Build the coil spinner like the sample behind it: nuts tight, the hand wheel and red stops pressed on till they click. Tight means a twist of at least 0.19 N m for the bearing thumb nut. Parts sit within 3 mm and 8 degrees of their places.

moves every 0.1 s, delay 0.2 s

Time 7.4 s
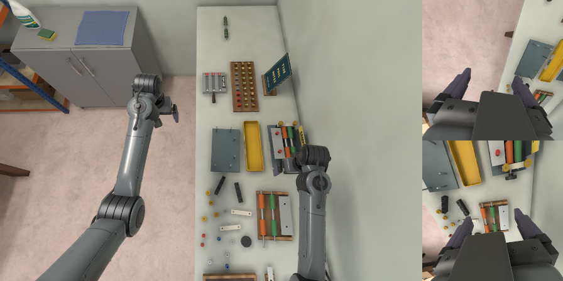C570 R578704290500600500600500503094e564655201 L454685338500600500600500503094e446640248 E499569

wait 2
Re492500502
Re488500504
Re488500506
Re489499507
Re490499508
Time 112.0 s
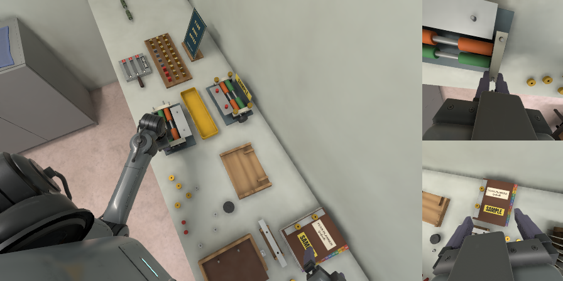C568 R587678220538582543575500434094e495641147 L451712325500600500538500408017e432650237 E542569

L500507500
L500504500
hold
hold
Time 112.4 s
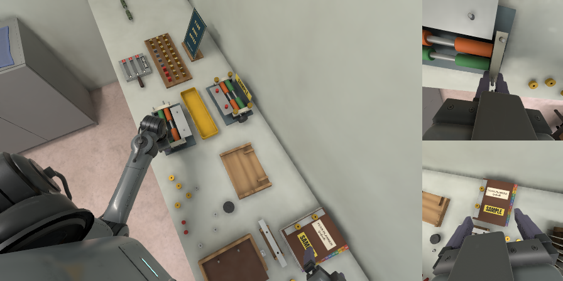C568 R587678220538582543575500434094e495641147 L451715325500600500538500408017e431650237 E542569

L500501500500500500510
L500501500500500500509
hold
hold
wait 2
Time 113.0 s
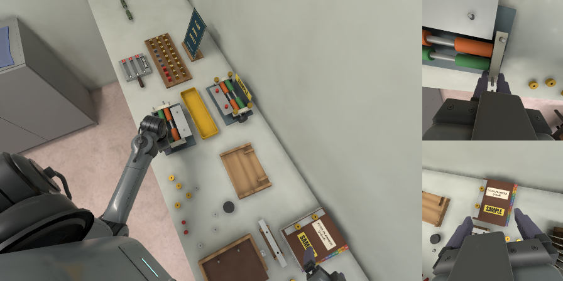C568 R587678220538582543575500434094e495641147 L451715325500600500538500408027e431650237 E542569

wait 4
L500493500
L500485500
L502474497
L506467492500502500500
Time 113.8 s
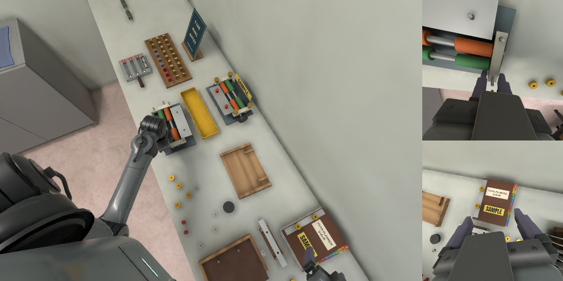C568 R587678220538582543575500434094e495641147 L451714325500600500538500408026e431650237 E542569

L514471482500507500500
L522481472500512500500
L529491463499520500500
L533498458499528500500
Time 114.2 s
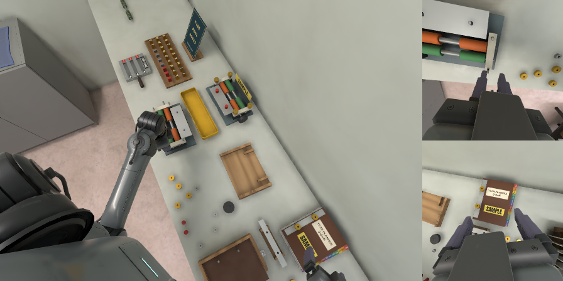C568 R587678220538582543575500434094e495641147 L454702321500600501534500406026e430649233 E542569

L534500457500531500500
L535501456500531500500
L535503457500531500500
L534506459500530499500
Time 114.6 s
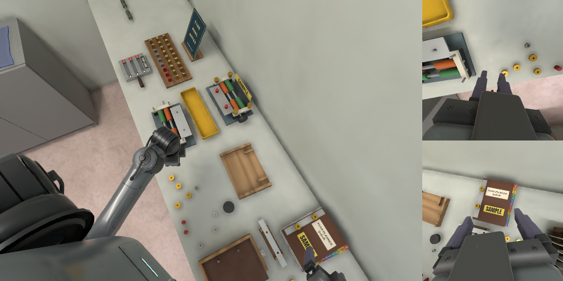C568 R587678220538582543575500434094e495641147 L468699304500600500497500400026e421646227 E542569

L527516466499526499500
L519526474499519500500
L512527485499511499500
L505523495500505499500
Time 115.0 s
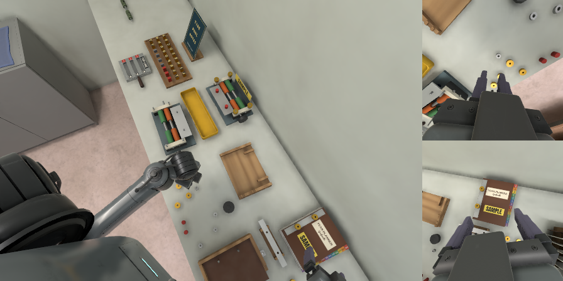C568 R587678220538582543575500434094e495641147 L482703286500600501454500411026e411645232 E542569

L502518498
L500512500
L500506501
hold
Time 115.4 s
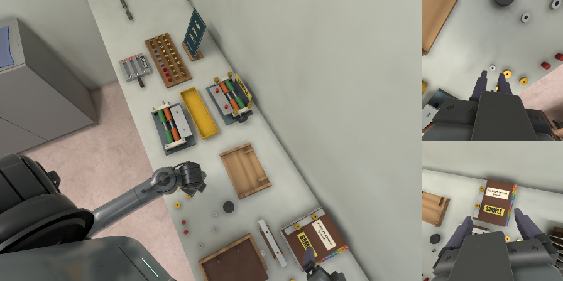C568 R587678220538582543575500434094e495641147 L485713282500600501445500416026e407646239 E542569

hold
L500500500
L500501500
L500507500
L500513500
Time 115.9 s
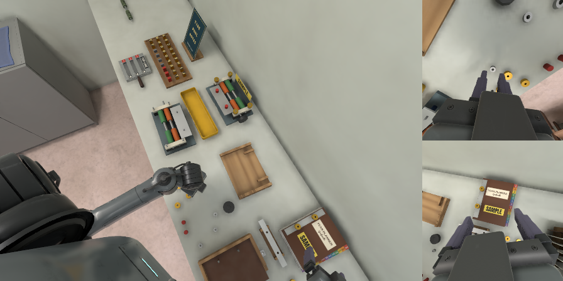C568 R587678220538582543575500434094e495641147 L485714282500600500445500416026e407646239 E542569

L500519500
L500522500
L500518500
L500512500
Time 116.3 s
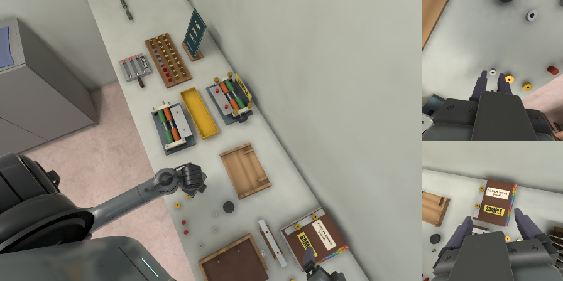C568 R587678220538582543575500434094e495641147 L485720282500600500445500416026e407646242 E542569

L500506500
hold
hold
L500500500500500500474
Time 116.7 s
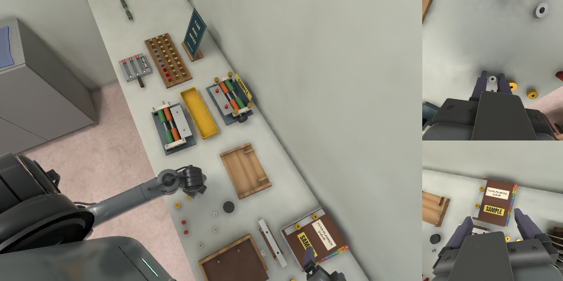C568 R587678220538582543575500434094e495641147 L485726282500600500445500416026e407646245 E542569

hold
hold
hold
hold
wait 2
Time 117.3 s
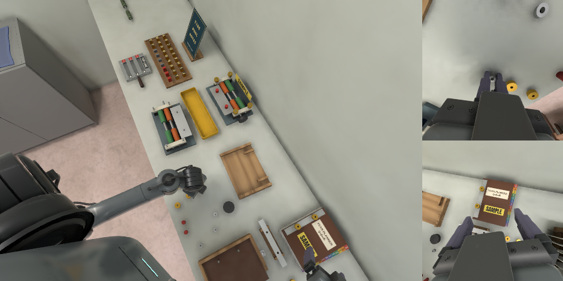C568 R587678220538582543575500434094e495641147 L485726282500600500445500416014e407646245 E542569

hold
L500493500
L500483500
L500469500
L500457503
L496454513500496500500
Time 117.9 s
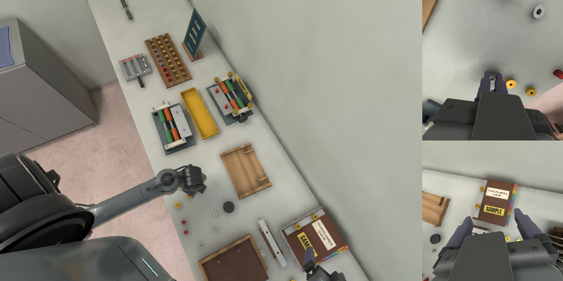C568 R587678220538582543575500434094e495641147 L485722282500600500445500416014e407646243 E542569

L491458525500492500500e522501475
L486472538499487501500e528504485
L483485550500482501500e532507499
L481494555500478501500e531508511
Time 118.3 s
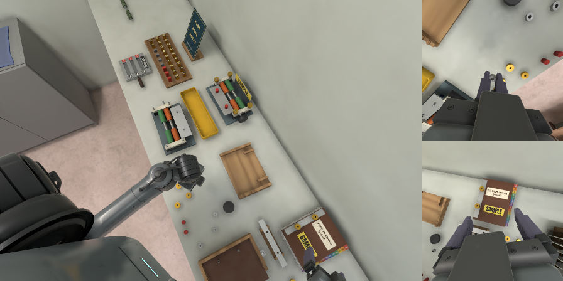C568 R587678220538582543575500434094e495641147 L483703288501600500450501413014e413646231 E542569

L480498557500477501500e528509520
L480500557501477500500
L480501557501476500500
L480501557501476501500
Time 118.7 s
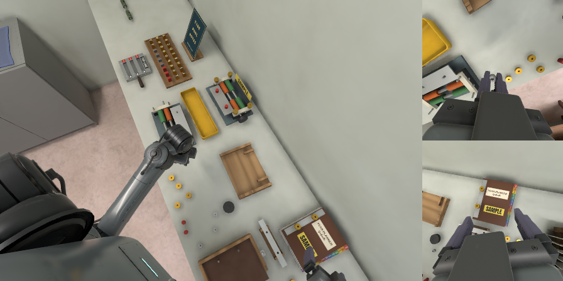C568 R587678220538582543575500434094e495641147 L475699310500600499479499402014e428649234 E542569

L480500558501476501500
L480499558500476500500
L481499557500477500500
L481500556501478501500
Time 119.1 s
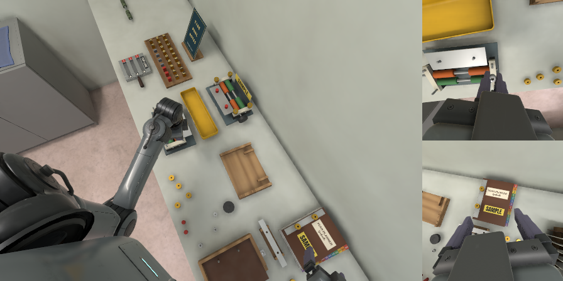C568 R587678220538582543575500434094e495641147 L466699335500600500515500401014e435652250 E542569

L480500556501479501500
L481500553501483500500
L483500550501488500500
L486504539500493500500
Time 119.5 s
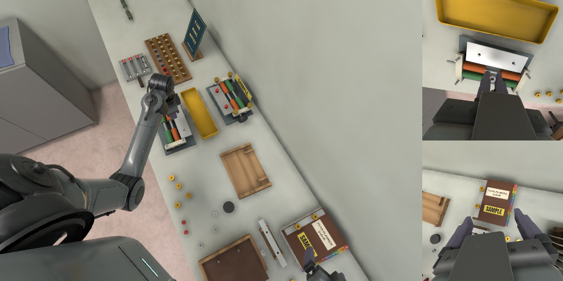C568 R586678220538582543575500434094e495641147 L458699360500600499548500412014e439650272 E542569

L490507528500497500500
L495510514501499500500
L498510505
L500507501
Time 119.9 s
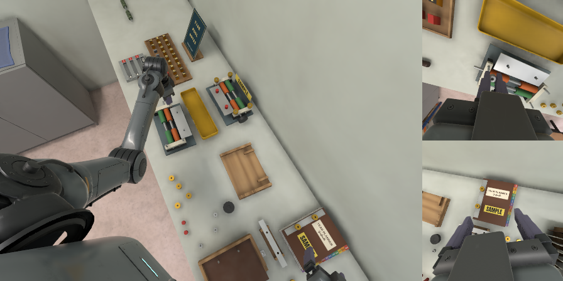C568 R586678220538582543575500434094e495641147 L451701378500600499558499419014e440645288 E542569

hold
hold
hold
hold
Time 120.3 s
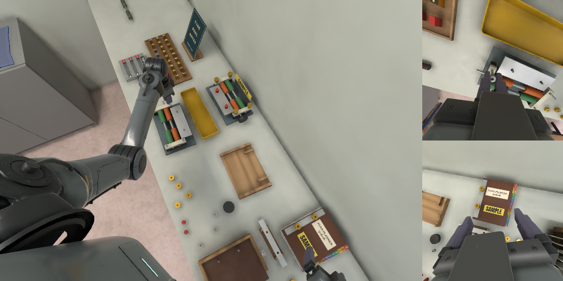C568 R587678220538582543575500434094e495641147 L451704379500600500558500419014e440644289 E542569

L499504500
L499509500
L500514500
L500516500
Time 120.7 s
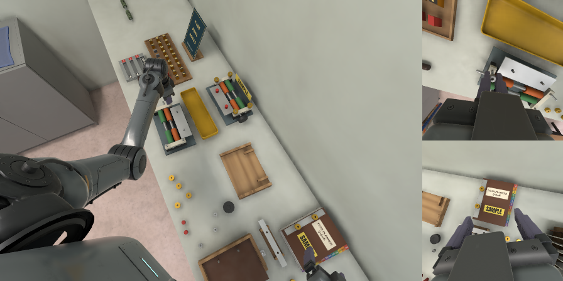C568 R587678220538582543575500434094e495641147 L451705379500600500558500419014e440644289 E542569

L500514500
L500510500
L500505499
hold
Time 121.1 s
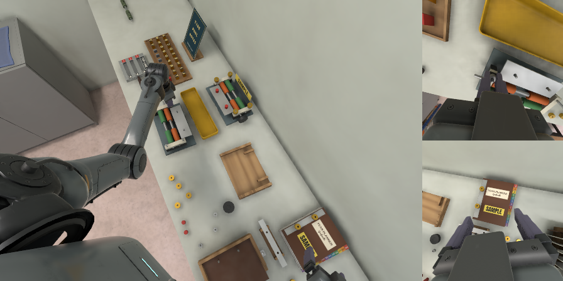C568 R587678220538582543575500434094e495641147 L451711379500600500558500419014e440644290 E542569

hold
L500501500499500500512
hold
L500501500500500500500
hold
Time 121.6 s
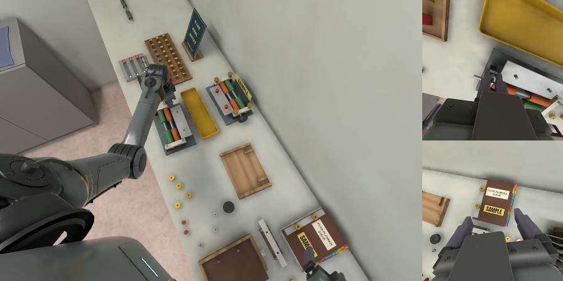C568 R587678220538582543575500434094e495641147 L451712379500600500558500419014e440644290 E542569

hold
hold
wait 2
L500492500
L501483498
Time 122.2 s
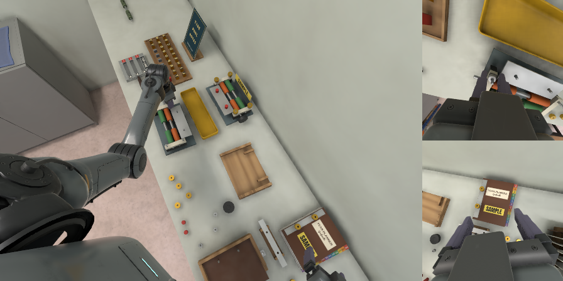C568 R587678220538582543575500434094e495641147 L451712379500600500558500419026e440644290 E542569

L504474491
L509470481
L515479465500502500500
L521491452500504500500
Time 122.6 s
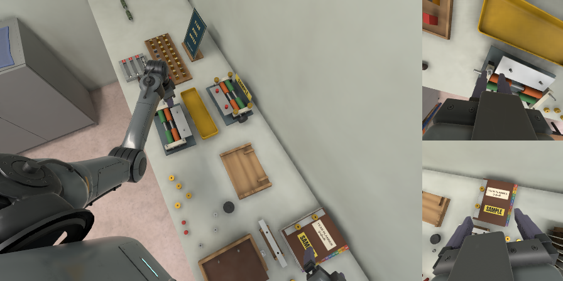C568 R587678220538582543575500434094e495641147 L452703376500600500558500419026e440645287 E542569

L524498445499505500500
L524500444499507500500
L524500445500509500500
L524501444500509500500
